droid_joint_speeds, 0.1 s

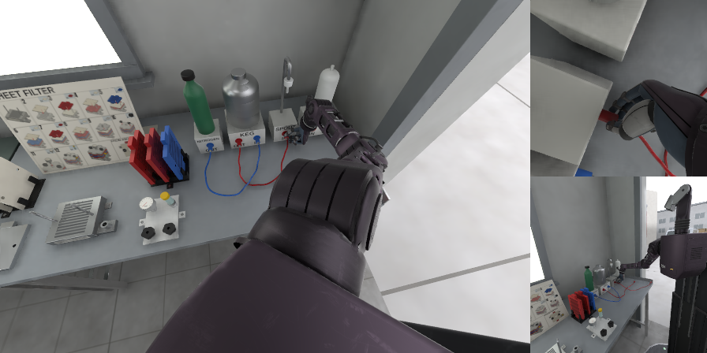R joints -22 49 38 64 68 -69 110, 279 -602 868, 79 24 -56, -50 -28 -82, 10, tips 14 27 104, 21 50 106, 5 49 105, -9 36 47, -18 35 43. Torso joints 776. Base. Head -61 59. Camera 82 -64 1482, 26 -45 -85, -87 -49 0

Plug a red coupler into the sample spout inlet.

[-0.01, 0.00, 0.00, 0.01, 0.00, 0.00, 0.01, 1.00, 0.000, -0.034, 0.015, 0.002, 0.023, 0.007, 0.001, 0.020, 0.015, 0.000, 0.000, 0.000, 0.000, 0.000, 0.000, 0.000, 0.000, 0.000, 0.00, 0.00, 0.00]
